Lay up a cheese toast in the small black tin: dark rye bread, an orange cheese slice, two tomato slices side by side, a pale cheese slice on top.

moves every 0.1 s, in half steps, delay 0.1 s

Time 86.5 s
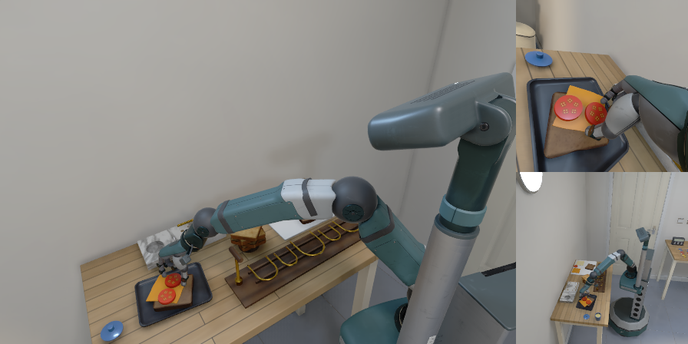C530 R430676402492598484411500545037t515511625i515583625m506543574e544598382

hold
R500486500500498500500
R501464499503496500500
R505442507504496498500
R511428523504498498500
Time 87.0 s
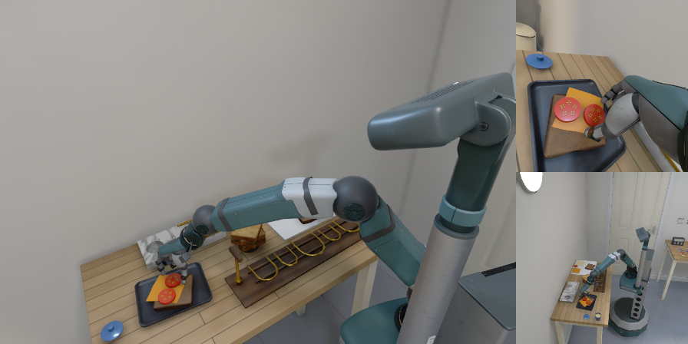C530 R430672402492598485410500544039t515510625i515584625m506543574e544598382

R520436550504504498500
R531458576504508498500
R539480594504512498500
R542490600504512498500
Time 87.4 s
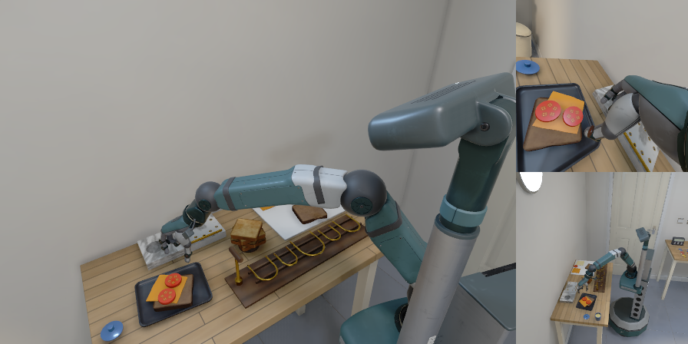C530 R435659415493599488412499547039t515510625i515584625m506543574e550594385

R545494602504512498500
R544496604504512498500
R548496602504512498500
R554498599504514498500
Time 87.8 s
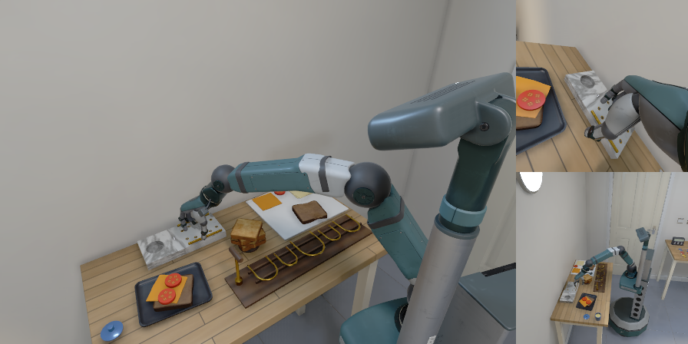C530 R444658437493599492416499555039t515510625i515584625m506543574e554594391

R560498594504514498500
R567498590504512498500
R573498587505512497500
R578500583504512496500
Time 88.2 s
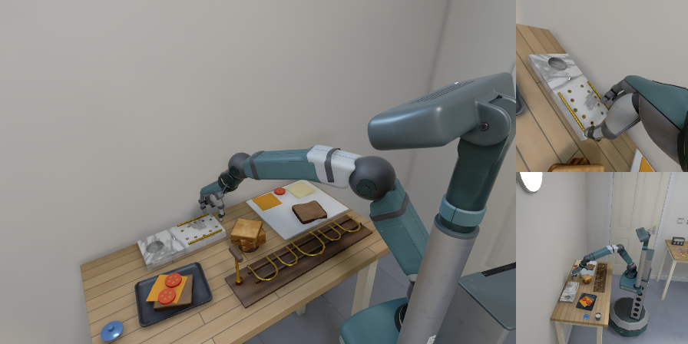C530 R457658456494600496422498563039t515510625i515584625m506543574e559592395

R579500579503514497500
R581500578503514497500
R581500578504514496500
R584502578504512496500
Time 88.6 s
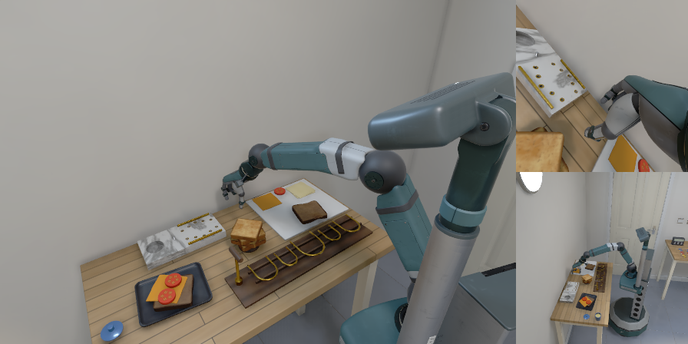C530 R474658473496600498429498571039t515510625i515584625m506543574e565590398

R585506576504514496500
R586508572503514497500
R587512570504514496500
R589512569504514496500
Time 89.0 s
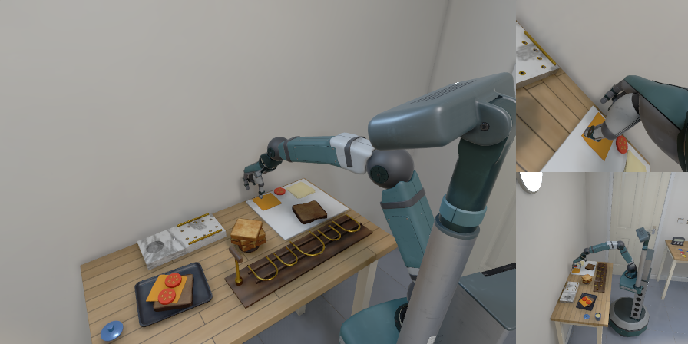C530 R492659488498600501437498577039t515510625i515584625m506543574e570590402

R590514567504514496500
R591516566504514496500
R591518563503514494500
R591520563501514496500
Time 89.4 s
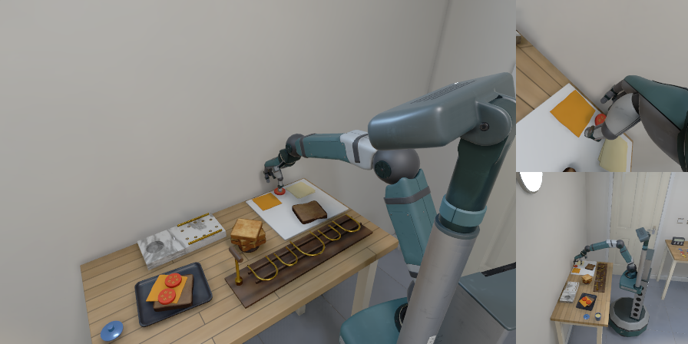C530 R511662503501600503445498583039t515510625i515584625m506543574e575590406

R588522560503514497500
R585522555503512497500
R569518543500510497500
R548512530501508499500
